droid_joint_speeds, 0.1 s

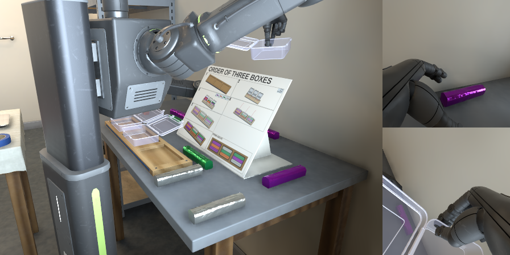R joints 145 57 -120 116 99 -66 41, 480 -201 354, 0 0 -100, 96 27 0, 0, tips 13 32 104, 21 40 105, 6 42 105, -9 36 47, -19 35 42. L joints 58 31 -77 77 128 -25 -8, 568 -27 73, -27 -80 -54, -90 40 -15, 81, tips 12 11 103, 20 -89 104, 5 -90 105, -8 -34 55, -17 -33 50. Torso joints 686. Base. Camera -368 -713 391, 66 68 -32, 72 -70 -1

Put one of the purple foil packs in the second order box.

[0.00, 0.00, 0.00, 0.00, 0.00, 0.00, 0.01, 1.00, 0.000, 0.000, 0.000, 0.000, 0.000, 0.000, 0.000, 0.000, 0.000, 0.000, 0.000, 0.000, 0.000, 0.000, 0.000, 0.25, -0.21, -0.32, -0.07, -0.19, 0.21, 0.36, 0.01, 0.000, 0.000, 0.000, 0.000, 0.000, 0.000, 0.000, 0.000, 0.000, 0.000, 0.000, 0.000, 0.000, 0.000, 0.000, 0.000, 0.000, 0.000, 0.00]
